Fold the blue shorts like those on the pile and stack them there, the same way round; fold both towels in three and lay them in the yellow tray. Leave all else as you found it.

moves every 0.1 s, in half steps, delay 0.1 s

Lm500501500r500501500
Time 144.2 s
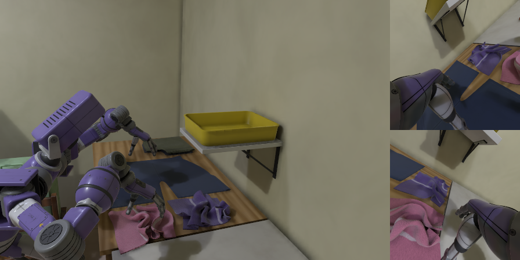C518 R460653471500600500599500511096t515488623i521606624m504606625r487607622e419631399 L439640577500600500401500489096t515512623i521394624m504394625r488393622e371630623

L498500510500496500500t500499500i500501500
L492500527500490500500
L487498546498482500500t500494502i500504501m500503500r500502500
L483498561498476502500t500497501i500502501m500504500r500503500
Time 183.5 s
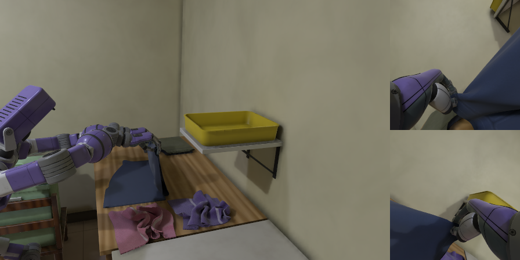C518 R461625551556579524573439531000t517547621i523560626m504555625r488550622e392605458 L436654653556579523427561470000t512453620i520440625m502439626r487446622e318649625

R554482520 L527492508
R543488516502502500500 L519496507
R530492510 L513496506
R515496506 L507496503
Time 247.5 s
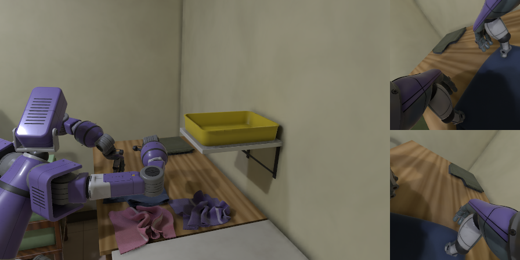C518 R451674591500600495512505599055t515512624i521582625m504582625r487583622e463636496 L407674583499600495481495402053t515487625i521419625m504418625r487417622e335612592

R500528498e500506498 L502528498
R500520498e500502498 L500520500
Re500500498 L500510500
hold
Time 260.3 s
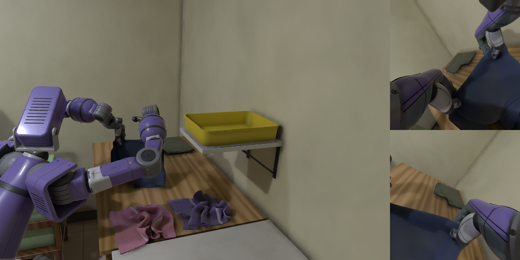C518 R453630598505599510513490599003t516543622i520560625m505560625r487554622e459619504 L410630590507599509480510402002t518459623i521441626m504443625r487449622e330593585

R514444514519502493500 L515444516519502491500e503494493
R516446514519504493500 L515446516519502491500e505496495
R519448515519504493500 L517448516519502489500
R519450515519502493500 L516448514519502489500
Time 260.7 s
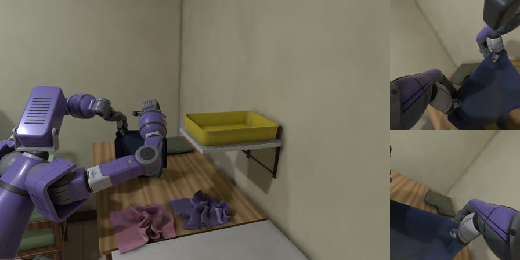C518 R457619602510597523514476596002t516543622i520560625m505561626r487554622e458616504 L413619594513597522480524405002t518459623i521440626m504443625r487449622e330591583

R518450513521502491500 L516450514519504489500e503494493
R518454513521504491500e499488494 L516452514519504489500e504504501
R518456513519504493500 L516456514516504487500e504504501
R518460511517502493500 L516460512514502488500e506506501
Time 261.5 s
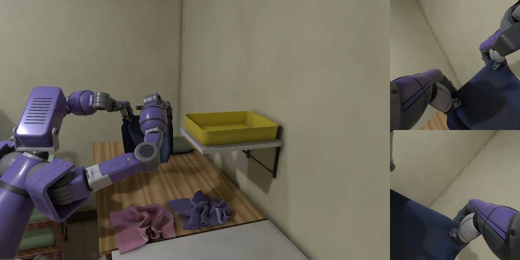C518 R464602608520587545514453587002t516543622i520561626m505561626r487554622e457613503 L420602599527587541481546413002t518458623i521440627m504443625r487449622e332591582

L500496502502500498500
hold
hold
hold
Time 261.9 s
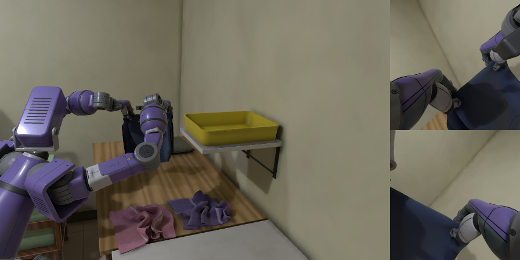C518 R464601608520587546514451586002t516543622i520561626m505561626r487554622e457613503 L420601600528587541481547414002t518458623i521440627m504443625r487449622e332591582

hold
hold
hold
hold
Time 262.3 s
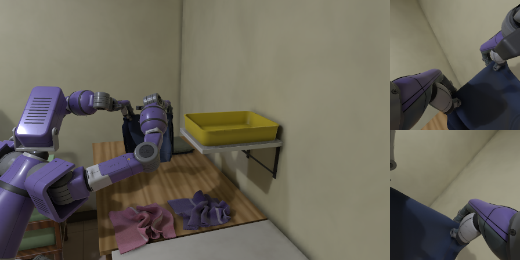C518 R464601608520587546514451586002t516543622i520561626m505561626r487554622e457613503 L420601600528587541481547414002t518458623i521440627m504443625r487449622e332591582

hold
hold
hold
hold
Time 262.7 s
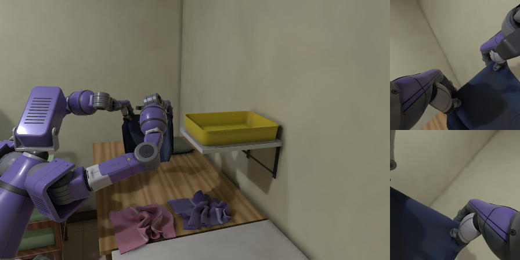C518 R464601608520587546514451586002t516543622i520561626m505561626r487554622e457613503 L420601600528587541481547414002t518458623i521440627m504443625r487449622e332591582

hold
hold
hold
hold
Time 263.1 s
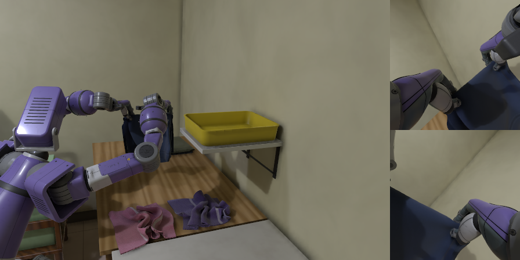C518 R464601608520587546514451586002t516543622i520561626m505561626r487554622e457613503 L420601600528587541481547414002t518458623i521440627m504443625r487449622e332591582

hold
hold
hold
hold
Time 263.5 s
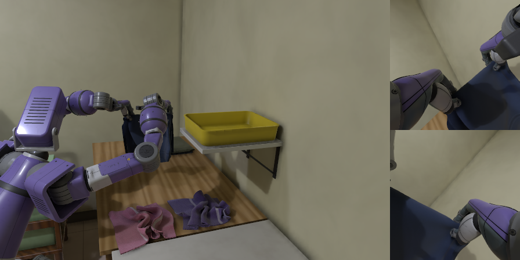C518 R464601608520587546514451586002t516543622i520561626m505561626r487554622e457613503 L420601600528587541481547414002t518458623i521440627m504443625r487449622e332591582

hold
hold
hold
hold
hold
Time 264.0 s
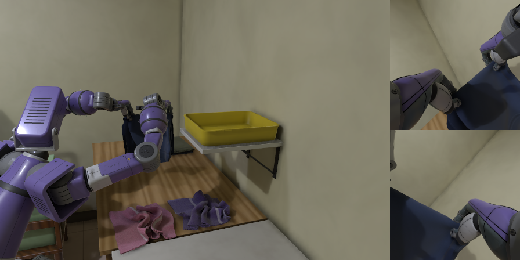C518 R464601608520587546514451586002t516543622i520561626m505561626r487554622e457613503 L420601600528587541481547414002t518458623i521440627m504443625r487449622e332591582

hold
hold
hold
B501500500
B507502501
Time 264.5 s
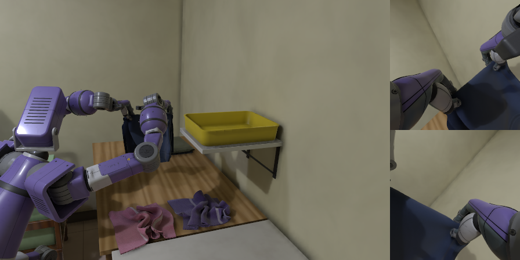C518 R464601608520587546514451586002t516543622i520561626m505561626r487554622e457613503 L420601600528587541481547414002t518458623i521440627m504443625r487449622e332591582

B518504502
B531507503
B543510505
B552512506
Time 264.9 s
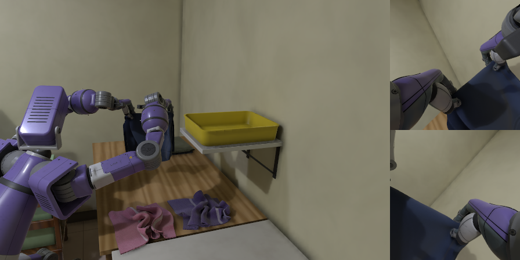C518 R465601614520586546513451586002t516543622i520561626m505561626r487554622e459613510 L421601606528586542482547414002t518458623i521440627m504443625r487449622e334591589

B558513507
B564514507
B566515508
B565515507
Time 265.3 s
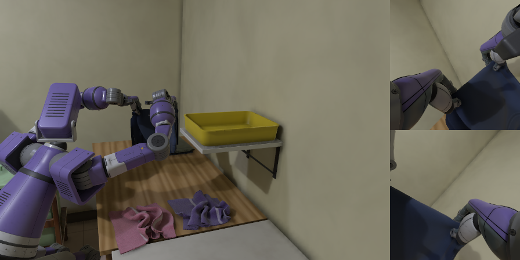C518 R470601640519587546511451587002t516543622i520561626m505561626r487554622e466613536 L426601632527587542483547413002t518458623i521440627m504443625r487449622e339591612

B561514507
B557513507
R502498498 B550512506
B541509505
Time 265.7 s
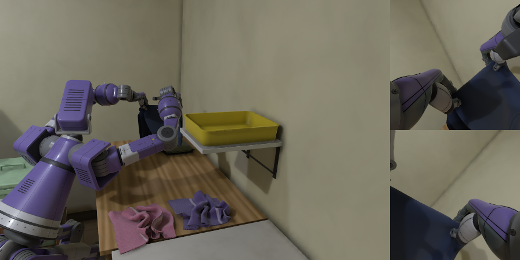C518 R474601669518587546510451587002t516543622i520561626m505561626r487554622e472613564 L431601659526587542485547413002t518458623i521440627m504443625r487449622e344591637

B530507503
B518504502
hold
Ri499472487
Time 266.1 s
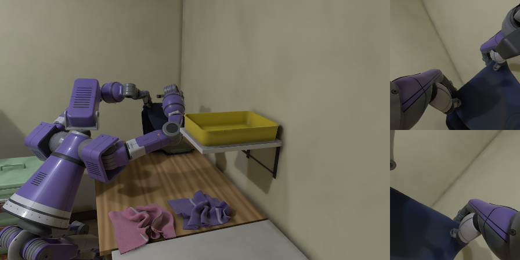C518 R476602685518587546509452587002t516543622i520561626m505561626r487554622e475613579 L433602674526587543486547413002t518458623i521440627m504443625r487449622e346591651

hold
hold
hold
hold
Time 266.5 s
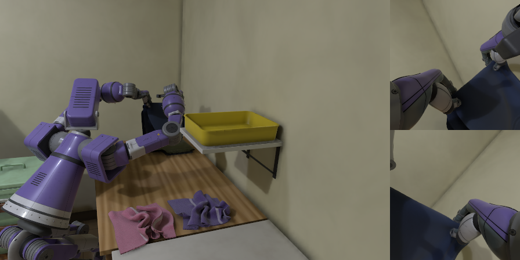C518 R476601684518587547509451587002t517543622i522561626m505561626r487554622e475613579 L432601673526587543486547413002t518458623i521440627m504443625r487449622e346591651

hold
hold
hold
hold
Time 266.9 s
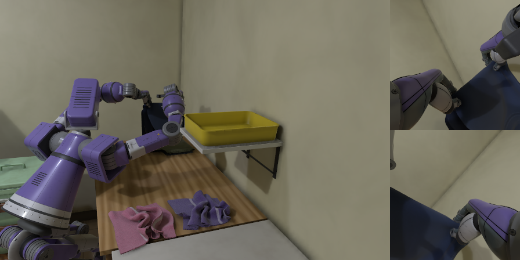C518 R476601684518587547509451587002t517543622i522561626m505561626r487554622e475613579 L433601674526587543486547413002t518458623i521440627m504443625r487449622e346591651

hold
hold
hold
hold
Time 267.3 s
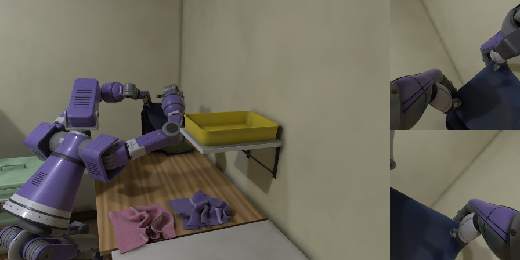C518 R476601684518587547509451587002t517543622i522561626m505561626r487554622e475613579 L433601674526587543486547413002t518458623i521440627m504443625r487449622e346591651

hold
hold
hold
hold
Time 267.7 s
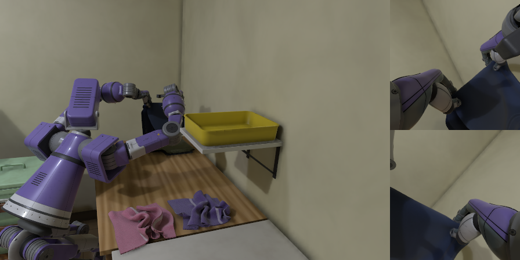C518 R476601684518587547509451587002t517543622i522561626m505561626r487554622e475613579 L433601674526587543486547413002t518458623i521440627m504443625r487449622e346591651

hold
hold
hold
hold
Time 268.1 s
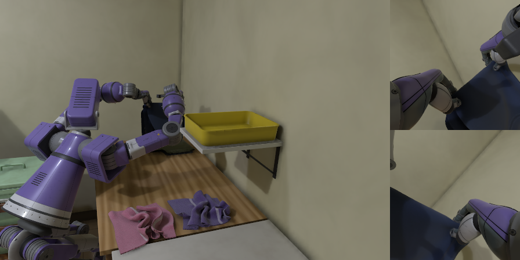C518 R476601684518587547509451587002t517543622i522561626m505561626r487554622e475613579 L433601674526587543486547413002t518458623i521440627m504443625r487449622e346591651

hold
hold
hold
hold
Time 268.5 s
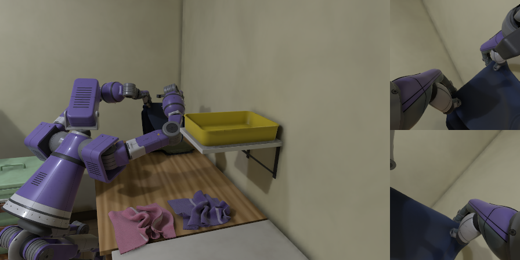C518 R476601684518587547509451587002t517543622i522561626m505561626r487554622e475613579 L433601674526587543486547413002t518458623i521440627m504443625r487449622e346591651

hold
hold
hold
hold
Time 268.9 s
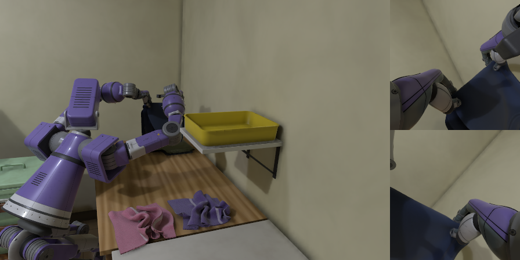C518 R476601684518587547509451587002t517543622i522561626m505561626r487554622e475613579 L433601674526587543486547413002t518458623i521440627m504443625r487449622e346591651

hold
hold
hold
hold
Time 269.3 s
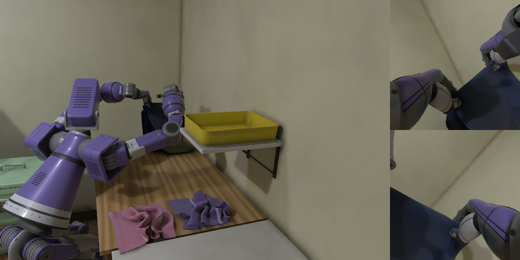C518 R476601684518587547509451587002t517543622i522561626m505561626r487554622e475613579 L433601674526587543486547413002t518458623i521440627m504443625r487449622e346591651

hold
hold
hold
hold
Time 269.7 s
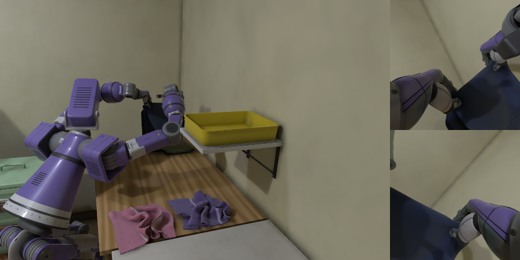C518 R476601684518587547509451587002t517543622i522561626m505561626r487554622e475613579 L433601674526587543486547413002t518458623i521440627m504443625r487449622e346591651

hold
R505504505 L506504501
R508510513498498498500 L512510502498498498500
R513518520498496498500 L521518505495496497500
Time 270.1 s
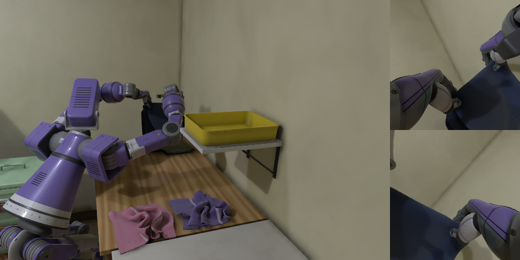C518 R476601684518587547509451587002t517543622i522561626m505561626r487554622e475613579 L433602674526587543486547413002t518458623i521440627m504443625r487449622e346591651

R514522526497494496500 L523522507495494495500
R516526528497492496500 L525526506495494495500
R516528528497492496500 L525528506495494495500
R514532528497492496500 L523532507495494495500
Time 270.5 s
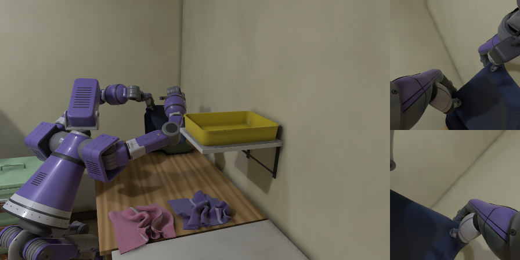C518 R479606689518587546504453588002t517543622i522561626m505561626r487554622e474615583 L437606675526588541491544411002t518458623i521440627m504443625r487449622e351593651

R510534527497494496500 L519534507495494495500
R508538523497494496500 L515536506495494495500
R503538522498494498500 L511538506495494497500
R503538518 L505538509496496499500e503514506
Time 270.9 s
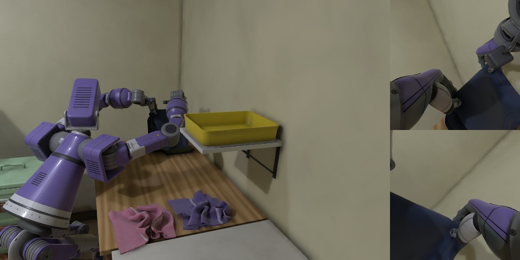C518 R481613695517588545499455589002t517543622i522561626m505561626r487554622e472618587 L442613676528588538496541409002t518458623i521440627m504443625r487449622e355598651

R500540516 L502540512
R498540514 L498540514r500501500
R498540514 L496540517
R496542517e500514502 L495540519498500500500
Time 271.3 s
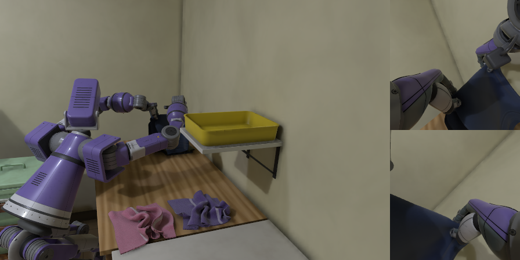C518 R482622698516588544497456590002t517543622i522561626m505561626r487554622e472622588 L443622679527589537498539408002t518458623i521440627m504443625r487449622e356602653

R496540517 L495538519
R495540519 L493540519
R493540521502500498500 L493538519
R491538524 L491538524
